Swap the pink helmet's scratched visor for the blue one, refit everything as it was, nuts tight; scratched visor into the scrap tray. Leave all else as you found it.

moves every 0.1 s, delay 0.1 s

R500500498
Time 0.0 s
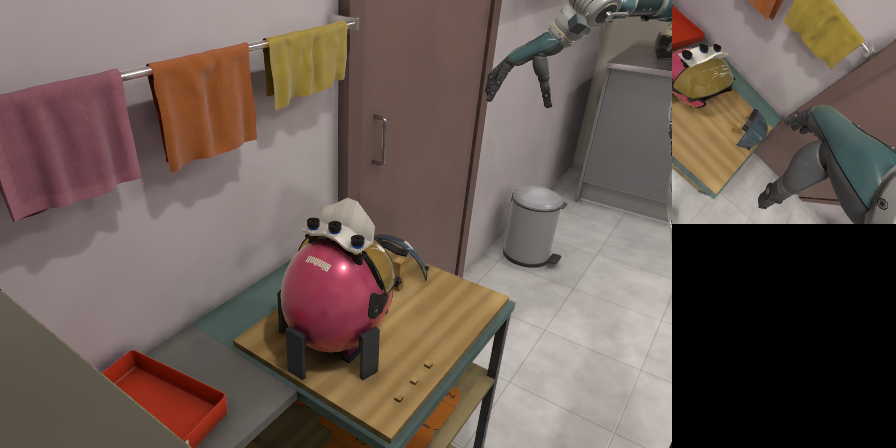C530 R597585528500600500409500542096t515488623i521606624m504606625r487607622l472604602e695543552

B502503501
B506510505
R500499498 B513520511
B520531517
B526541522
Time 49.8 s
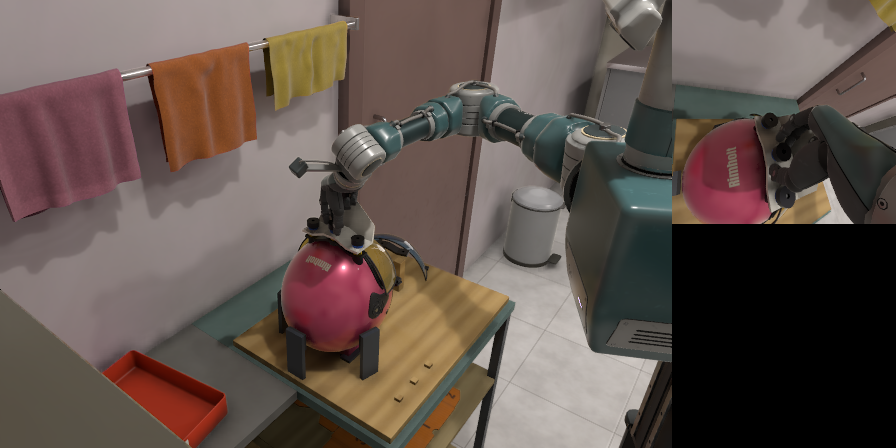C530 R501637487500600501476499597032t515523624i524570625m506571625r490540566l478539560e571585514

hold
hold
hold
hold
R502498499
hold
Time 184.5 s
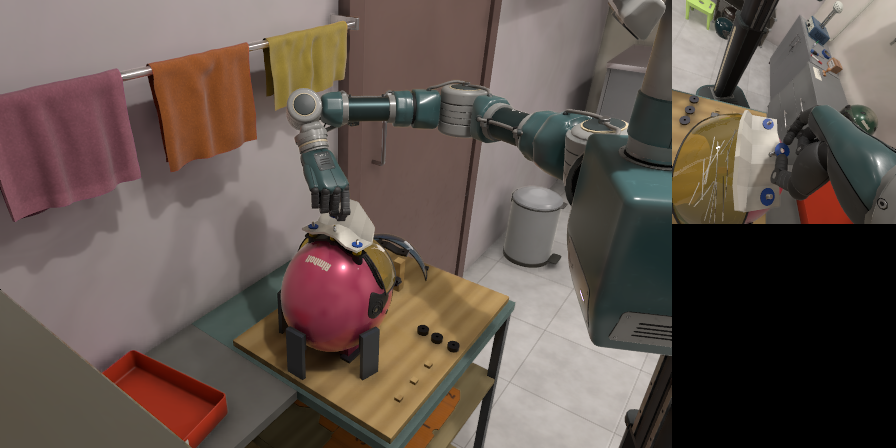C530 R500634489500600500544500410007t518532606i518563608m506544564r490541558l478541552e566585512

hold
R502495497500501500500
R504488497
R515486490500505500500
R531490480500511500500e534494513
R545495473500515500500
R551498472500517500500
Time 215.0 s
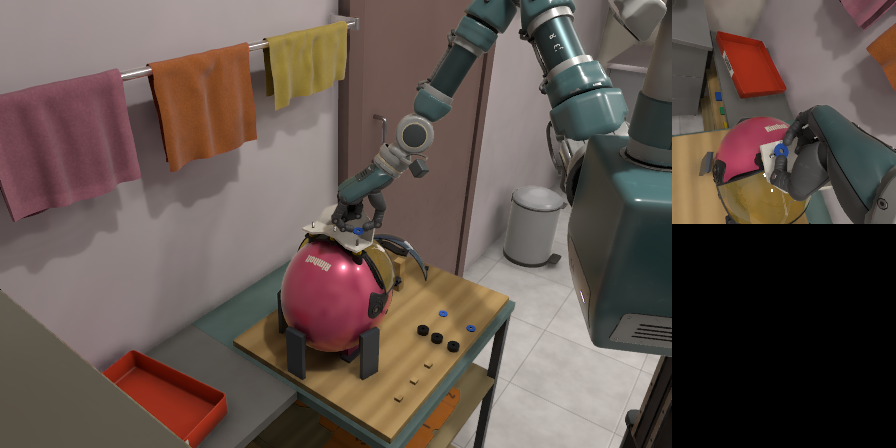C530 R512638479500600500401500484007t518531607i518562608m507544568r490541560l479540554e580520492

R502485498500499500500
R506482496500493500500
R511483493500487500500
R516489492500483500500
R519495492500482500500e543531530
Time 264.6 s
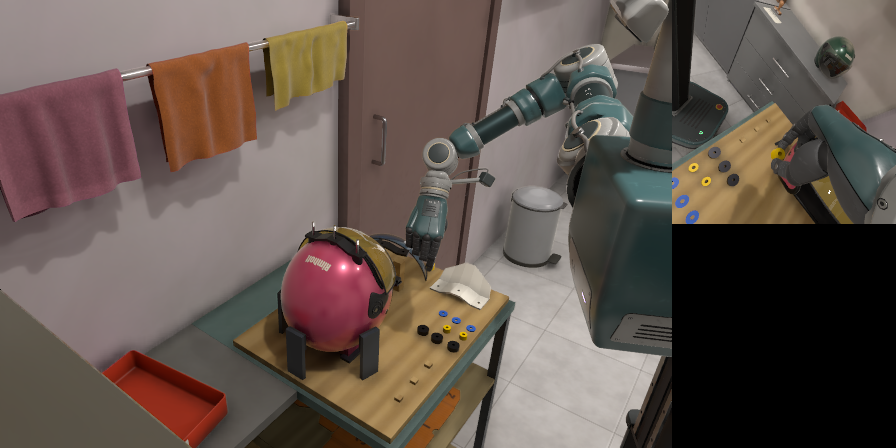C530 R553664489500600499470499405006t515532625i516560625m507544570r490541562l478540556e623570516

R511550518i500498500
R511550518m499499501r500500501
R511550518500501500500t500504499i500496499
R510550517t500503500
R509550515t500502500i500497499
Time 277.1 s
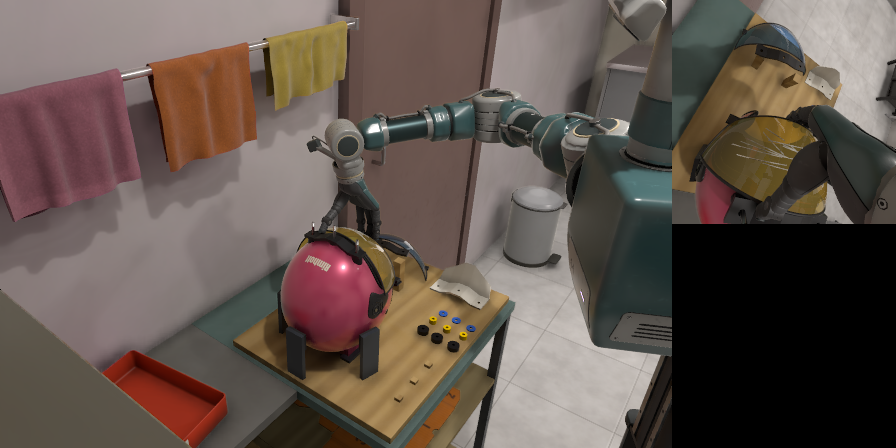C530 R506655506471588462568547557096t515478618i521612621m504611623r487617616l472603603e584590518

R501483499500500500500
R501482499
R501482499
R501479499t498511503i500491503m500495501r501497501
R501475499
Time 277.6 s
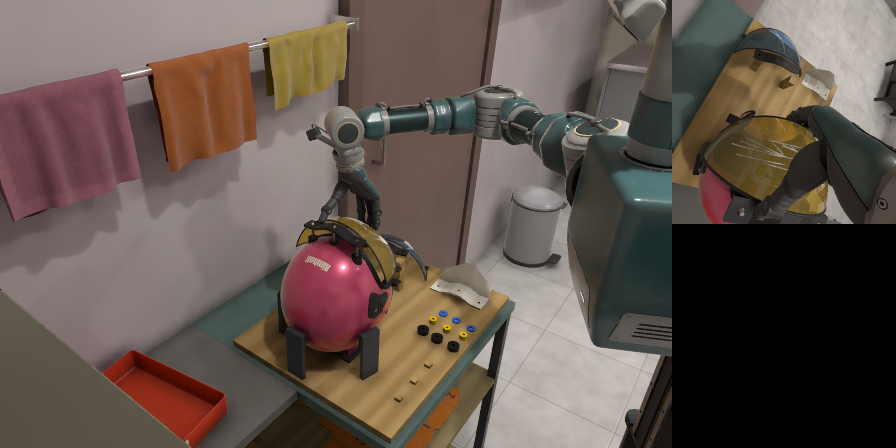C530 R506648506471588462567547557096t516478618i521612621m504612623r487617616l472603603e584589518

R500467498
R498457497e495488500
R495453495t496510502i500489504m501493501r501496502
R491455494
R490465493
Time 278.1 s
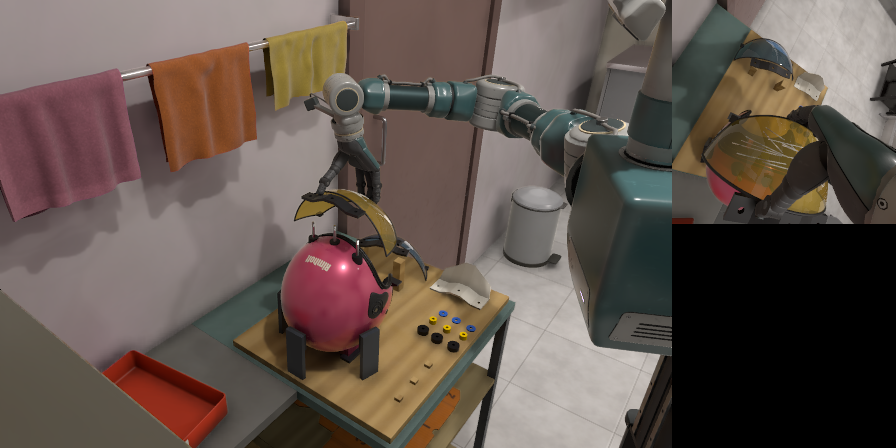C530 R505630506471588462568547557096t516479618i521613620m504612622r487618615l472603603e583584518

R491476494t496509503i499489504m500493502r501494502e487492497
R496487496e494492499
hold
hold
R501499499
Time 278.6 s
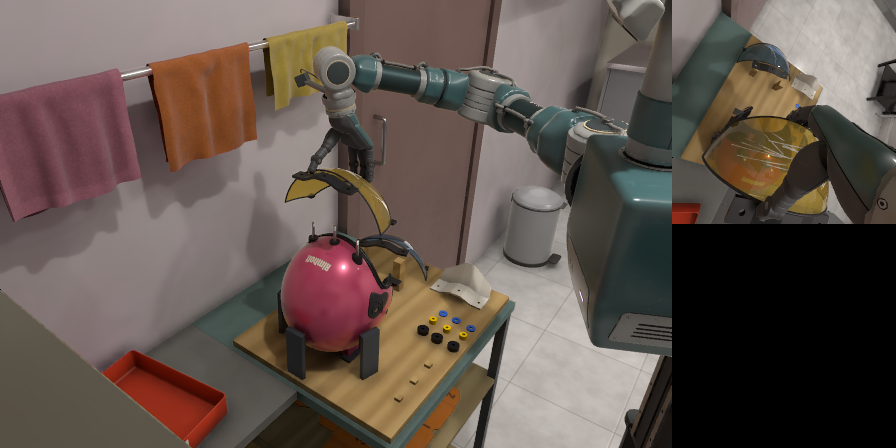C530 R501619504471588462568547557096t514478618i521612621m504611623r488617615l472603603e578580517

Rt499511503i500492503m500495501r500496502
B502501504
B507505514
Ri499490504r500494502 B514510528
B521516543
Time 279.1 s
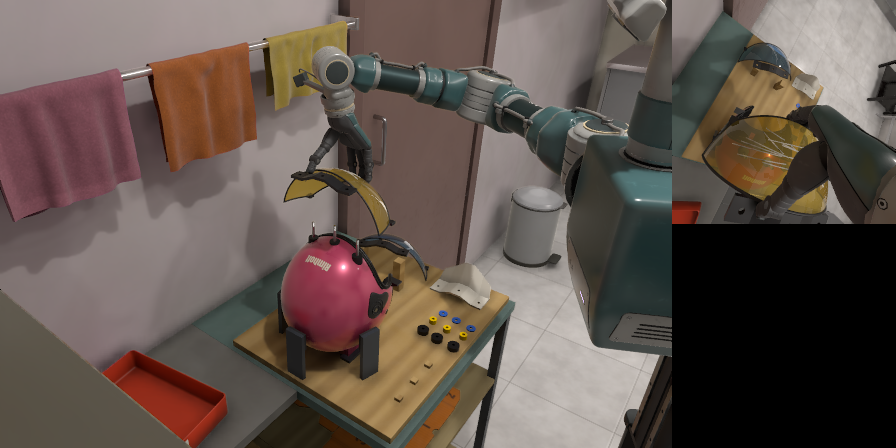C530 R500619503471588462567547558096t515479618i521613621m504612623r487618615l472603603e575580516

B528521555
Rt496509502 B533526565
B536529572
B537530577
B537531579
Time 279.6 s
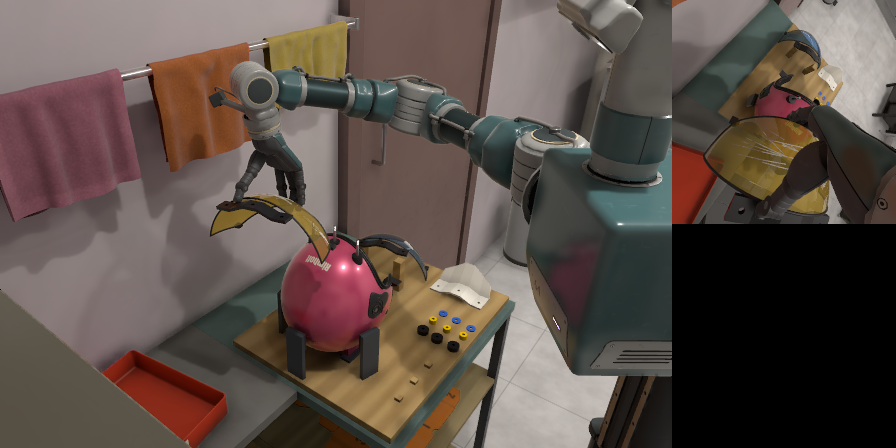C530 R463619470480588457554547570096t516479618i521613621m504612623r487617615l472603603e535580498

B537530578
B536529574
B533526568
B528523559
Rt495509502i500490503r501494503 B523518548
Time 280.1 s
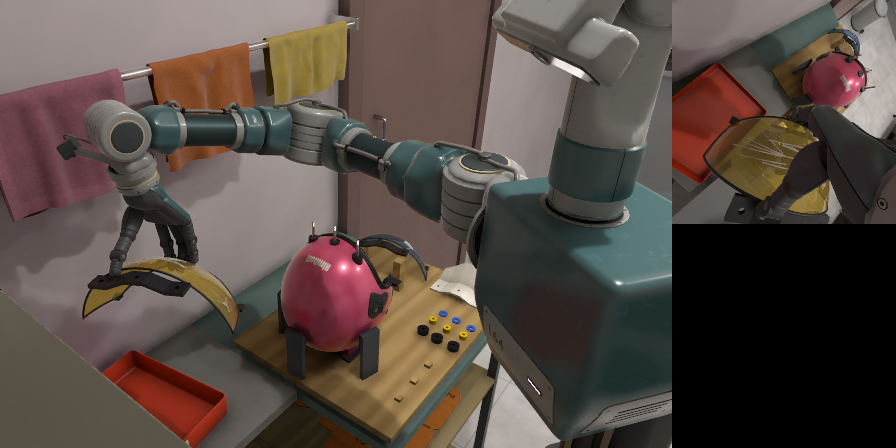C530 R427619416492588453534547582096t516479618i521613621m504612623r487617615l472603603e489580463

B517513534
B510507520
Ri500491503r501492503
hold
R502499500
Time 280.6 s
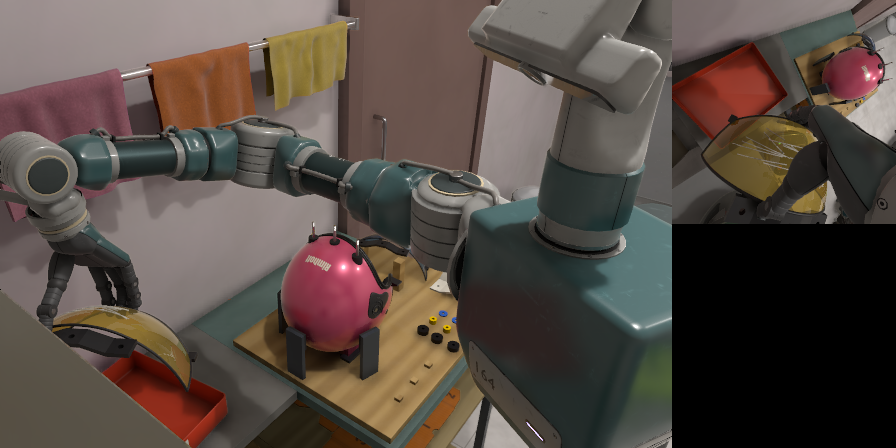C530 R417619391498588453524547585096t514479618i521613620m504612623r487617616l472603603e473580445

hold
hold
Rt498509503
hold
hold
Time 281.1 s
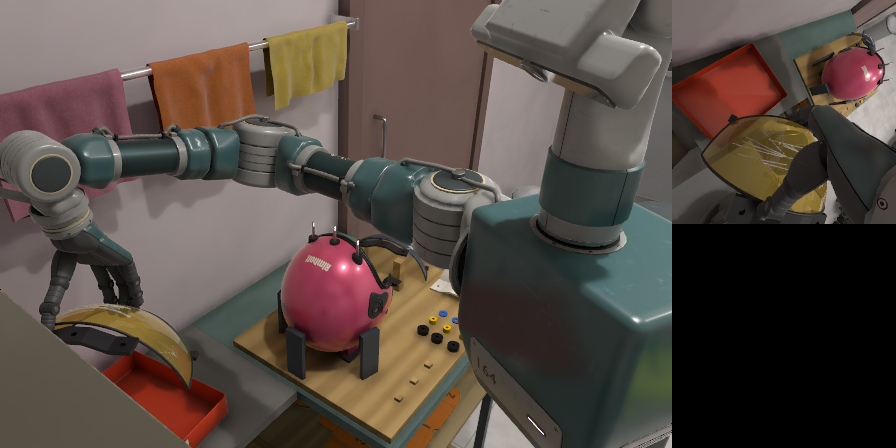C530 R417619392497588452524547585096t514479618i521613620m504612623r488617616l472603603e473580445

hold
hold
R499505502501496500500
R495512504501492501500
R491522508502487501500
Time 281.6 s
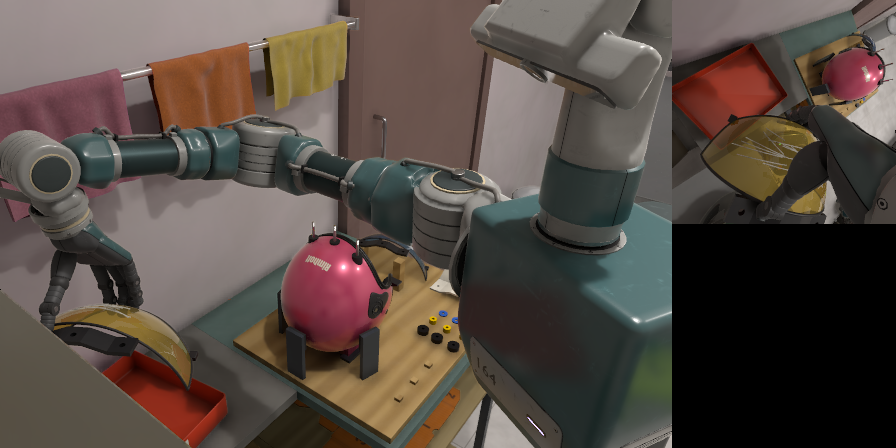C530 R417620392498588453523546586096t515478618i521612621m504612623r488617616l472603603e473581445

R488529511503483502500
R486533513503480502500
R486532513503480502500
R486532513503480501500
R486533512503480502500
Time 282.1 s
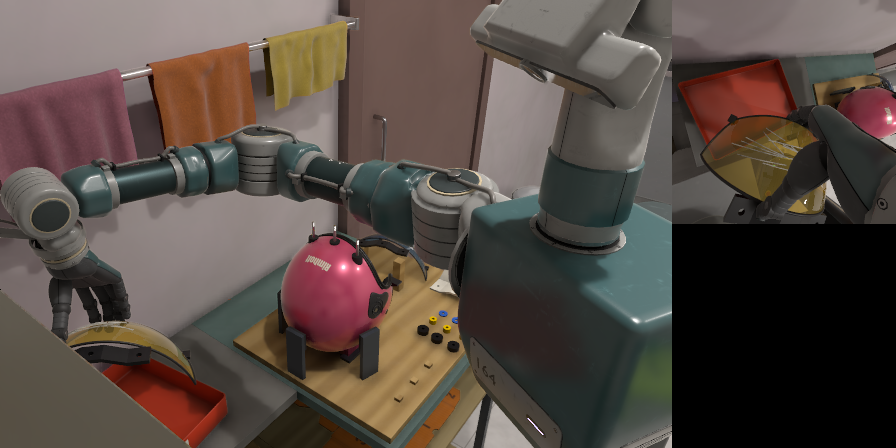C530 R410634398510590457495543590096t515478618i521612621m504612623r488617616l472603603e473584445

R486533512503480502500
R487533512503481502500
R486532512503481502500
R486532512503480502500e498506496
R487533512503480502500
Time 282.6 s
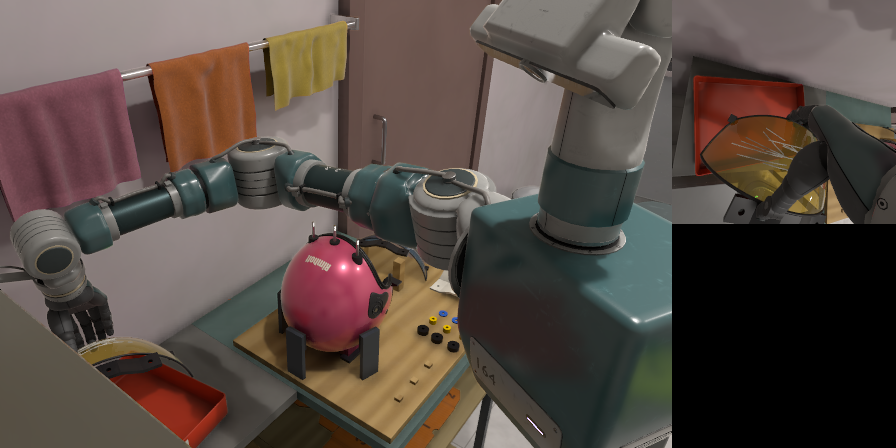C530 R403652405522592467463539585096t515478618i521612621m504612623r488617616l472603603e473589444

R487534512503481503500t499510503i499493503m501495501r499493503
R487540511503481503500
R487546511503482502500
R490551509503485502500
R493554506502489501500t496509502i500492503r501492503
